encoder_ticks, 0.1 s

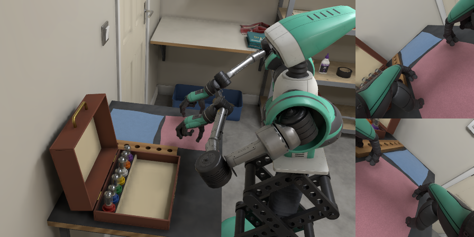R joints 70 85 -86 137 -148 51 -116, 424 -235 37, 9 1 -100, 98 16 9, 56, tips 14 11 124, 24 82 125, 6 82 125, -10 40 66, -22 39 60. L joints 62 20 -82 120 15 -100 84, 404 -50 39, 9 -1 -100, -100 4 -9, 56, tips 15 -11 124, 23 -82 125, 7 -82 125, -10 -40 66, -21 -39 60. Torso joints 237. Base. Camera 273 1226 931, 12 -84 -53, -98 -19 6
2844,3012,1070,3605,366,2623,726,56,14,11,124,24,82,125,6,82,125,-10,40,66,-22,39,60,2754,2281,1116,3418,2222,912,3001,56,15,-11,124,23,-82,125,7,-82,125,-10,-40,66,-21,-39,60,237,0,0,2048

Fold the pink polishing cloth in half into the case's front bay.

2824,3002,1057,3592,324,2608,748,56,15,11,124,24,81,125,6,81,125,-10,40,66,-21,39,59,2749,2286,1090,3407,2203,933,3019,56,15,-11,124,23,-81,125,7,-82,125,-10,-40,66,-21,-39,59,237,0,0,2048
